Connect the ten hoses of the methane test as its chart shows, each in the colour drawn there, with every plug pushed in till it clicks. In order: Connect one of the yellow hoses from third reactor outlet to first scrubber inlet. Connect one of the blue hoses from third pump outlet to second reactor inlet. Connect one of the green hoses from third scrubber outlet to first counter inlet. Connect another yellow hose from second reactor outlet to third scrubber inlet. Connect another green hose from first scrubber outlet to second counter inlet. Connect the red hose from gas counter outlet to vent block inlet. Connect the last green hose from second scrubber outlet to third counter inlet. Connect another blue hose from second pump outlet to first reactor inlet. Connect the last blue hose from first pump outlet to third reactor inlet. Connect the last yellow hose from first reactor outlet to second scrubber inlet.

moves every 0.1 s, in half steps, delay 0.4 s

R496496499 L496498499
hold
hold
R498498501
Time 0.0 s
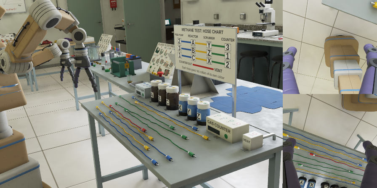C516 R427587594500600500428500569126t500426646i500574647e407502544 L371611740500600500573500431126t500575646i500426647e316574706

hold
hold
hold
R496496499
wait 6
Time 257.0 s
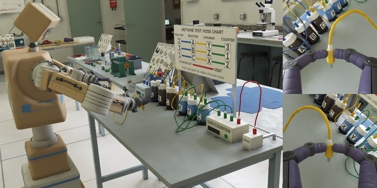C516 R491618611539532586588460475007t500487630i500511631e455574498 L444618707593531479467541415007t500513630i500489631e332572744

R504484522520532499500 L516484498490466484500t500484489i500525482
R504484522521532501500e503582582 L516484498487464483500
R504484524521534501500 L518482497487464483500t500483488i500526480
R504484524518534499500 L518484497488464485500
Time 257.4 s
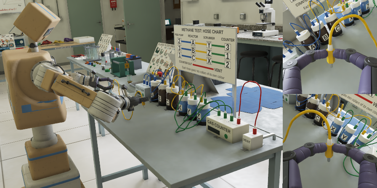C516 R493615616558521579580466450007t500487630i500511631e459584505 L448615708598520500493534406007t500513630i500489631e338579743

R504484524518532499500e462596604 L518484497490466484500t500482487i500527479e557604418
R504484524521534501500e441594605 L519482495489464482500e541616398
R504482524521534501500e421590606 L518482497489464482500e531616376
R504482522518534499500e410576603 L516482500490464484500e526598365
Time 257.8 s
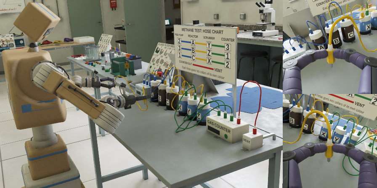C516 R494612620575511565566476428007t500487630i500511630e459601521 L452612709597510523520524405007t500513630i500489631e351595737

R505484519518532499500e414554598 L515484500490466486500e529572370
R505484517516530500500e427532590 L515484500490468486500e533544383
R502486516512524499500e447516572 L512486499493474488500e530524411
R501488510508516498500e463506549 L508488498496482493500e521512439
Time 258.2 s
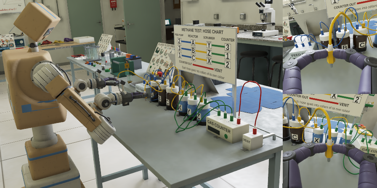C516 R496609625588504547547489413007t500488630i500511631e448620542 L456609709589504546546512412007t500513630i500489631e360618716

R499492504504508499500e481502524 L503492497499490496500e512506468
Re492500510 Le505502488
hold
R498496501501500498500
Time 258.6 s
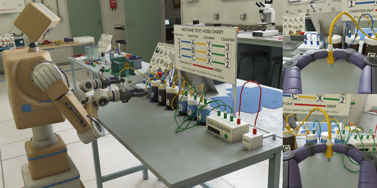C516 R498607628596501529529499404007t500488630i500511631e432628561 L458607710577501563563501423007t500513630i500489631e366629692

hold
hold
hold
hold
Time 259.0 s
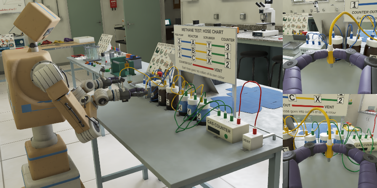C516 R498607629596501527527500404007t500487630i500511631e429629564 L459607709576500566566500424007t500513630i500489631e367629688

hold
hold
hold
B504500500
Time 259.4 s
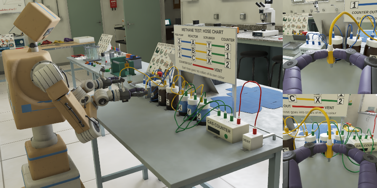C516 R498607629596500527527500404007t500487630i500511631e429629564 L459607709575500566566500425007t500513630i500489631e367629688

B513500500
B521500500
B529500500
B535500501
B540500501
B544500501
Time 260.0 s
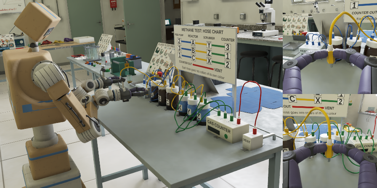C516 R499606630596500527527500404007t500487630i500511631e432629565 L460606710576500566566500424007t500513630i500489631e370629689

B544500501
B542499500
B539499500
B534500501
